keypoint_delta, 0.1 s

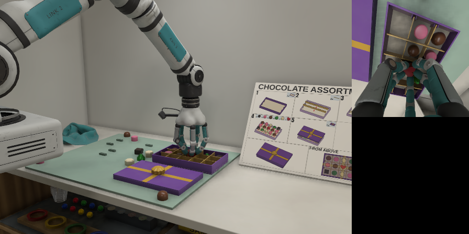R 46 350 1077, 0 100 0, 92 0 40, 22, tips 0 -19 147, 20 -7 147, 9 13 146, -13 17 147, -19 -6 147. Base. Camera 401, 0 21 98, 100 1 0

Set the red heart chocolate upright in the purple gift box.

R500499499495499499503499502t500500500i500500500m500501500r500501500l500500500 B500500500
